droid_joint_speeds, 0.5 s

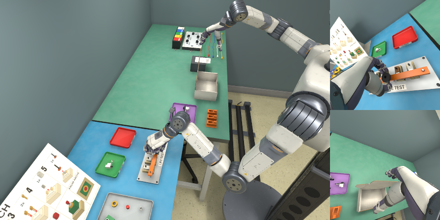R joints 93 35 -68 99 -117 95 -122, 599 -126 374, 0 0 -100, 100 0 0, 96, tips 15 -12 123, 21 106 124, 4 106 125, -13 107 122, -28 104 102. L joints 12 14 9 109 -11 -94 34, 516 405 66, -1 1 -100, -67 -74 0, 36, tips 15 -21 124, 23 -72 125, 6 -72 125, -10 -40 66, -21 -39 59. Torso joints 719. Camera 81 846 886, 48 -56 -67, -76 -66 0

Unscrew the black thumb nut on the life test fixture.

[0.00, 0.00, 0.00, 0.00, 0.00, 0.00, 0.00, 0.00, 0.000, 0.000, 0.000, 0.000, 0.000, 0.000, 0.000, 0.000, 0.000, 0.000, 0.000, 0.000, 0.000, 0.000, 0.000, -0.14, 0.63, 0.11, -0.26, 1.83, 0.43, -1.76, 0.63, 0.000, 0.000, 0.000, 0.000, 0.000, 0.000, 0.000, 0.000, 0.000, 0.000, 0.000, 0.000, 0.000, 0.000, 0.000, 0.000]
